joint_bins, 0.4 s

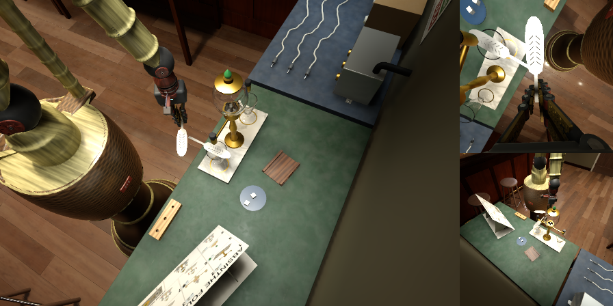R joints -45 12 25 125 2 18 -75, 304 278 1053, -1 1 -100, -89 -46 0, 7. Torso joints 406. Base. Camera 727 -133 1862, -23 39 -89, 92 40 -6

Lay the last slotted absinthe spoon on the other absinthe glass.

106 144 125 106 125 138 97 0 128 128 128 128
